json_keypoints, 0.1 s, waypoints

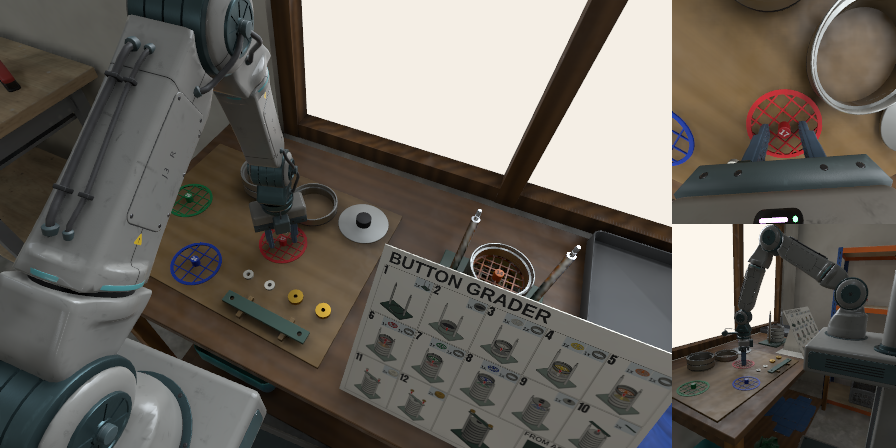R 523 26 25, 0 0 -100, 61 -79 0, 41. Base. Camera 59 -264 753, 59 21 -78, 35 -94 2
{"arm": {"points": [522.7, 26.1, 145.1, 504.7, 50.5, 25.0, 542.0, 1.9, 25.2]}, "base": [0.0, 0.0, 0.000]}

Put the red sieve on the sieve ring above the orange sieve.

{"arm": {"points": [523.1, 26.3, 145.9, 517.6, 34.1, 25.9, 529.8, 18.2, 25.9]}, "base": [0.2, 0.0, 0.000]}
